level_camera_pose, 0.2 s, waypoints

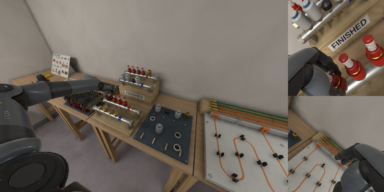R 469 173 101, 0 100 -1, 37 1 93, 96, tips 17 -13 122, 29 106 123, 6 107 125, -18 107 121. L -278 470 631, 0 100 0, -44 0 -90, 25, tips 16 -25 124, 25 -67 125, 6 -67 124, -14 -43 56. Base. Head 22 36. Camera 576, 0 58 81, 100 0 0
R617543275500600499537501593096t500500500i500500500m500500500r500500500 L431617408500600500456500410025t500500500i500500500m500500500r500500500 B500500500 E500500

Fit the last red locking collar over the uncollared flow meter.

R617543275500600500538500593096 L430618408500600500455500410034t500506500i501495500m500495500r500500502 E498502
